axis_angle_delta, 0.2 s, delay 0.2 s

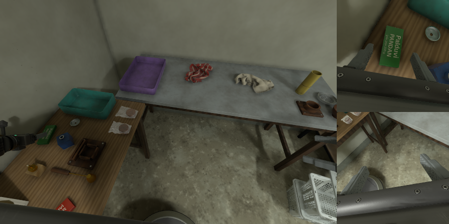R 404 -457 282, 54 59 -60, 72 -69 -3, 110. L 457 738 76, 70 12 -71, 17 -99 0, 80. Base. Head 6 50. Camera 127 8 747, 64 7 -77, 10 -99 0

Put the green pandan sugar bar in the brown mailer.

right position: 0.0 0.0 0.0
left position: 1.8 0.3 -1.9; rotation: 0.04 0.03 1.00 0.5; gripper: 7.7
base: 0.0 0.0 0.0
head: -0.1 0.0
